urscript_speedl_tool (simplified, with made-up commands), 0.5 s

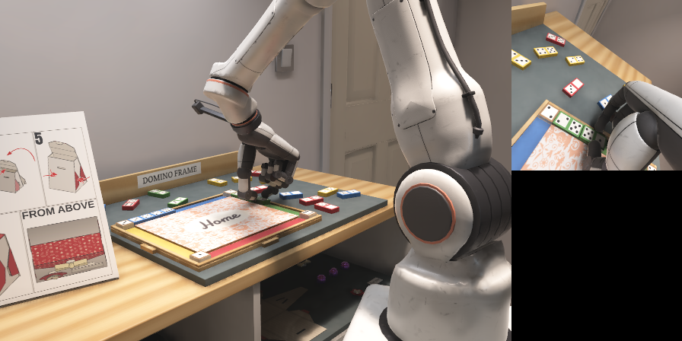R 5 341 1087, -9 100 -4, 72 9 69, 9, tips 24 44 155, 25 85 157, 9 64 89, -15 60 80, -31 60 72. Base. Camera 372, 0 24 97, 100 2 0

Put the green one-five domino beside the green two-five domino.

speedl(in_tool([0.002, -0.002, 0.004, -0.16, 0.00, -0.01]), a=5)
rq_move(255)
set_thumb([0.000, 0.000, 0.000])
set_index([0.000, 0.000, 0.000])
set_middle([0.000, 0.000, 0.000])
set_ring([0.000, 0.000, 0.000])
set_little([0.000, 0.000, 0.000])
set_base([0.000, 0.000, 0.000])
